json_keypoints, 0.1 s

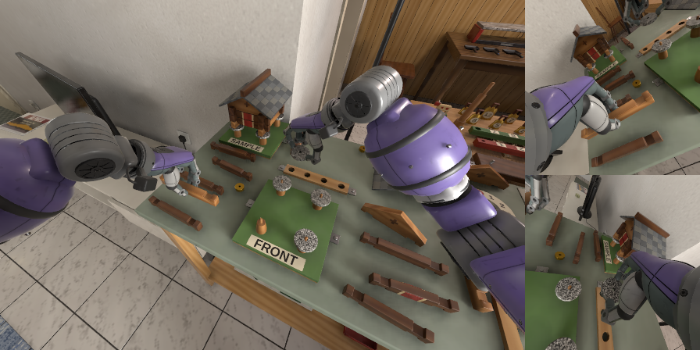R 561 -97 103, 1 -1 -100, 81 58 0, 27, tips 16 18 107, 17 75 107, 6 45 63, -10 42 56. L 474 177 77, 0 0 -100, -91 42 0, 11, tips 15 -33 124, 24 -58 126, 6 -59 125, -10 -42 56. Base. Head 0 48. Camera 184 0 441, 67 0 -74, 0 -100 0
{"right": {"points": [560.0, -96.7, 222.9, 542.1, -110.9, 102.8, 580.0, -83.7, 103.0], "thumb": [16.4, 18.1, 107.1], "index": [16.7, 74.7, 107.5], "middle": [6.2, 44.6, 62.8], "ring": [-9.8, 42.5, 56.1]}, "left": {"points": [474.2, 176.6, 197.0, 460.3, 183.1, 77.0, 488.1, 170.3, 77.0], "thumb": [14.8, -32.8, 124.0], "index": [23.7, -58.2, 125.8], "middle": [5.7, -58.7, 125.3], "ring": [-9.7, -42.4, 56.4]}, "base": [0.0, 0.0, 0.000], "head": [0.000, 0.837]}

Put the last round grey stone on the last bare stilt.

{"right": {"points": [511.9, -66.7, 221.9, 499.9, -77.4, 102.0, 523.9, -57.2, 101.9], "thumb": [16.9, 24.1, 105.6], "index": [17.1, 70.1, 106.0], "middle": [6.2, 44.7, 62.7]}, "left": {"points": [474.1, 176.5, 197.1, 465.1, 180.9, 77.1, 483.3, 172.6, 77.1], "thumb": [16.9, -52.3, 117.2], "index": [21.8, -48.1, 121.9], "middle": [5.3, -49.2, 121.2], "ring": [-9.7, -42.1, 56.6]}, "base": [-0.1, 0.2, 0.000]}
